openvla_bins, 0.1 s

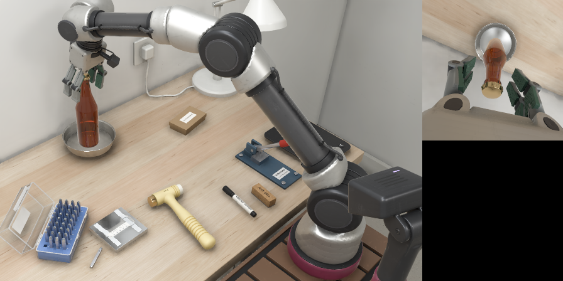R -341 -144 1547, -24 68 69, -57 48 -67, 75. Camera 1086, 8 -78 -63

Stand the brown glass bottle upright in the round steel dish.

131 121 120 128 128 128 184
